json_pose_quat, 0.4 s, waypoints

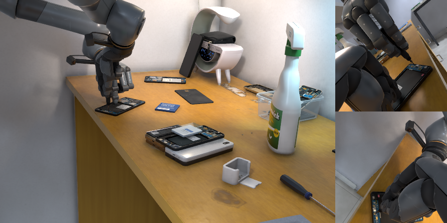R 493 -95 61, 1 -1 -100, 14 99 -1, 0, tips 21 41 122, 24 52 124, 6 56 125, -14 43 56. L 547 -53 16, 0 -47 -88, 1 88 -47, 0, tips 23 -44 81, 23 -38 119, 6 -44 75, -13 -40 67. Base. Camera 20 -1060 377, 54 78 -32, 83 -56 4
{"right": {"position": [0.493, -0.095, 0.061], "rotation": [0.003, 0.069, 0.998, -0.004], "gripper": 0.000, "thumb": [0.021, 0.041, 0.122], "index": [0.024, 0.052, 0.124], "middle": [0.006, 0.056, 0.125], "ring": [-0.014, 0.043, 0.056]}, "left": {"position": [0.547, -0.053, 0.016], "rotation": [0.000, 0.004, 0.970, -0.243], "gripper": 0.000, "thumb": [0.023, -0.044, 0.081], "index": [0.023, -0.038, 0.119], "middle": [0.006, -0.044, 0.075], "ring": [-0.013, -0.040, 0.067]}, "base": [0.000, 0.000, 0.000]}

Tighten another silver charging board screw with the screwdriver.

{"right": {"position": [0.497, -0.096, 0.057], "rotation": [0.003, 0.427, 0.904, 0.002], "thumb": [0.020, 0.062, 0.112], "index": [0.023, 0.042, 0.119], "middle": [0.006, 0.040, 0.116]}, "left": {"position": [0.547, -0.053, 0.010], "rotation": [0.000, 0.004, 0.971, -0.241], "thumb": [0.023, -0.044, 0.080], "index": [0.023, -0.035, 0.118], "middle": [0.006, -0.044, 0.076]}}
